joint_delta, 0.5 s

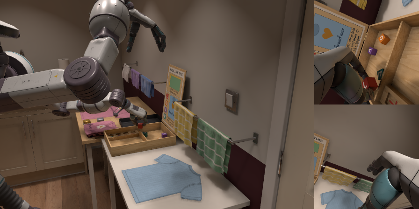R joints 120 20 -53 94 61 -114 58, 726 5 1417, 0 0 -100, 100 0 0, 119, tips 21 -14 152, 30 130 154, 6 130 155. L joints 44 49 -24 113 17 -78 10, 714 413 892, 11 49 -86, -98 22 -1, 12, tips 22 -36 153, 24 -81 154, 9 -56 79. Torso joints 478. Base. Camera 626 -1180 1543, 12 94 -31, 99 -13 -1

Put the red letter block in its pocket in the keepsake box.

L499454499518395344619488t501488497i502511497m500500500 B500500500
